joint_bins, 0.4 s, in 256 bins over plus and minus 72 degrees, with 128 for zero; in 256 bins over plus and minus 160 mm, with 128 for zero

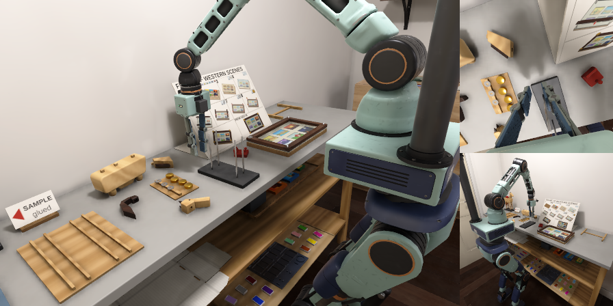R joints -1 45 20 94 -20 45 32, 544 144 85, 0 0 -100, -3 -100 0, 28. Torso joints 383. Base. Camera -167 747 477, 63 -66 -41, -74 -66 -6

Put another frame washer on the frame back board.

106 136 125 118 129 130 147 52 128 128 128 128
